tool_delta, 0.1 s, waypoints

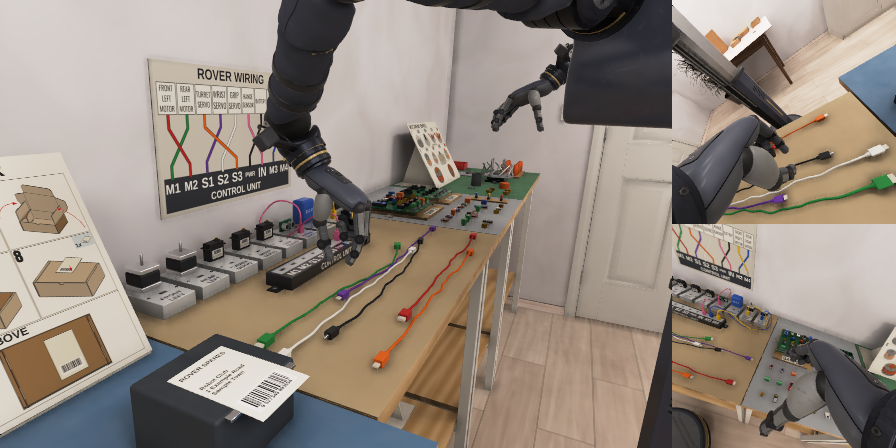R 492 45 1247, -19 94 -28, -84 0 55, 96, tips 15 -12 123, 21 106 124, 4 106 125, -13 107 122, -28 104 102. L 10 221 655, -4 100 -6, -93 -2 36, 9, tips 15 -30 124, 15 -64 125, 6 -44 74, -10 -40 66, -21 -39 60. Base. Camera 335, 0 25 97, 100 -2 0

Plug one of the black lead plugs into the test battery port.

R500500500500500501500 L528495560499511514501t500500500i500500500m500500500r500500500l499500499 B500500500
